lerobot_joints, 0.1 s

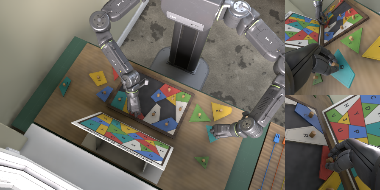R joints 80 29 -105 90 52 -40 42, 576 -40 42, 5 -3 -100, 79 61 3, 17, tips 13 25 105, 20 54 106, 5 55 106, -8 31 53, -18 33 47. L joints 87 67 -107 79 131 -57 -79, 509 363 81, 0 1 -100, -30 95 0, 7, tips 12 -30 105, 20 -49 105, 5 -50 106, -8 -33 52, -18 -34 45. Torso joints 673. Base. Camera 933 196 1280, -33 -19 -92, -45 89 -1
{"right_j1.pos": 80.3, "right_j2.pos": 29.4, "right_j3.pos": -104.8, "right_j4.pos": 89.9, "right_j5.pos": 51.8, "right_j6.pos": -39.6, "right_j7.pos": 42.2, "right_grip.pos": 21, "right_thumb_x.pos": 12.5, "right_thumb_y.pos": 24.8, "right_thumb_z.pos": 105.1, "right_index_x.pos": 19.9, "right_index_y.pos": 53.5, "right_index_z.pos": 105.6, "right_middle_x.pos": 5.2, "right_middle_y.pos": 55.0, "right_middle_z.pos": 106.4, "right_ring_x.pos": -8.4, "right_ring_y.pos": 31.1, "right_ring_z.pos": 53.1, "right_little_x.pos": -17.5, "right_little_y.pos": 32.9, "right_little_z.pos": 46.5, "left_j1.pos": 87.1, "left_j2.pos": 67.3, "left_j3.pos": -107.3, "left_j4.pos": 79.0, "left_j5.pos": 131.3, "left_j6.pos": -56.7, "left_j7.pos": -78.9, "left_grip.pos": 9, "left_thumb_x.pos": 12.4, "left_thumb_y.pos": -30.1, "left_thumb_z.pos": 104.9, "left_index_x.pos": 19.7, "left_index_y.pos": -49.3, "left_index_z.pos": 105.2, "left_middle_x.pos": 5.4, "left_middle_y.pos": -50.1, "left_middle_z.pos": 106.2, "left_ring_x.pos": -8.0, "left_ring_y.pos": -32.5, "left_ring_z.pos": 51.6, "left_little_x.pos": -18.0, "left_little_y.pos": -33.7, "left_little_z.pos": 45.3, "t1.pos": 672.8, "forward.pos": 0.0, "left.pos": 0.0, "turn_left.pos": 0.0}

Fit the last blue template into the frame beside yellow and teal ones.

{"right_j1.pos": 84.0, "right_j2.pos": 30.9, "right_j3.pos": -105.7, "right_j4.pos": 92.0, "right_j5.pos": 56.4, "right_j6.pos": -39.4, "right_j7.pos": 39.7, "right_grip.pos": 33, "right_thumb_x.pos": 12.5, "right_thumb_y.pos": 19.8, "right_thumb_z.pos": 104.1, "right_index_x.pos": 19.9, "right_index_y.pos": 58.7, "right_index_z.pos": 105.5, "right_middle_x.pos": 5.2, "right_middle_y.pos": 59.4, "right_middle_z.pos": 105.7, "right_ring_x.pos": -8.5, "right_ring_y.pos": 32.9, "right_ring_z.pos": 54.9, "right_little_x.pos": -17.4, "right_little_y.pos": 32.9, "right_little_z.pos": 47.3, "left_j1.pos": 91.9, "left_j2.pos": 64.2, "left_j3.pos": -112.8, "left_j4.pos": 91.7, "left_j5.pos": 123.8, "left_j6.pos": -43.5, "left_j7.pos": -59.2, "left_grip.pos": 0, "left_thumb_x.pos": 13.2, "left_thumb_y.pos": -39.5, "left_thumb_z.pos": 102.5, "left_index_x.pos": 18.9, "left_index_y.pos": -45.6, "left_index_z.pos": 103.8, "left_middle_x.pos": 5.4, "left_middle_y.pos": -46.8, "left_middle_z.pos": 105.0, "left_ring_x.pos": -8.1, "left_ring_y.pos": -33.3, "left_ring_z.pos": 51.1, "left_little_x.pos": -17.8, "left_little_y.pos": -33.7, "left_little_z.pos": 45.2, "t1.pos": 673.6, "forward.pos": 0.1, "left.pos": -0.1, "turn_left.pos": 0.0}
